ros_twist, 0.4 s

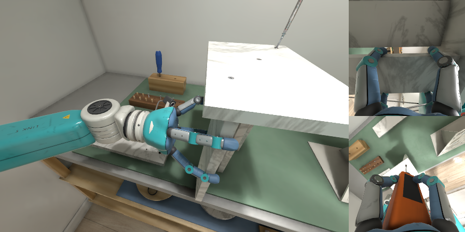R 514 -111 474, -1 2 -100, -97 -25 0, 38, tips 0 -28 121, 26 0 122, 0 23 122, -26 0 122. L 317 -9 205, 7 -100 1, 69 5 72, 117, tips 0 62 124, 59 0 124, 0 -68 123, -66 0 124. Base. Head 16 41. Camera 157 23 383, 72 20 -66, 27 -96 0

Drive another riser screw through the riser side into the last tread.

right_twist: {linear: {x: -0.003, y: -0.002, z: 0.000}, angular: {x: 0.00, y: 0.00, z: 0.00}}
right_gripper: {position: 0.023}
right_thumb: {thumb_x: 0.000, thumb_y: 0.000, thumb_z: 0.000}
right_index: {index_x: 0.000, index_y: 0.000, index_z: 0.000}
right_middle: {middle_x: 0.000, middle_y: 0.000, middle_z: 0.000}
right_ring: {ring_x: 0.000, ring_y: 0.000, ring_z: 0.000}
left_twist: {linear: {x: 0.000, y: 0.000, z: 0.000}, angular: {x: 0.00, y: 0.00, z: 0.00}}
left_gripper: {position: 0.102}
left_thumb: {thumb_x: 0.000, thumb_y: -0.004, thumb_z: -0.002}
left_index: {index_x: 0.000, index_y: 0.000, index_z: 0.000}
left_middle: {middle_x: 0.000, middle_y: 0.000, middle_z: 0.002}
left_ring: {ring_x: 0.000, ring_y: 0.000, ring_z: 0.002}
cmd_vel: {linear: {x: 0.000, y: 0.000}, angular: {z: 0.000}}
head: {pan: 0.00, tilt: 0.00}
